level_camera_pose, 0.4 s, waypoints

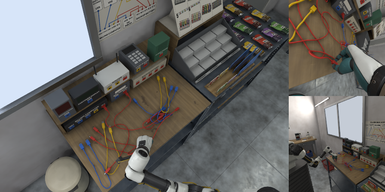R 59 1105 333, 32 95 4, -9 -1 100, 1, tips 16 35 124, 17 57 126, 7 45 62, -10 43 56, -22 42 51. Base. Camera 1967, 4 86 51, 100 -5 0
R515776333532595504491499600001t500500500i500500500m500500500r500500500l500500500 B500500500

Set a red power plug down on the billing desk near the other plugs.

R515780333534594502490501600000t503511496i501487495m500499500
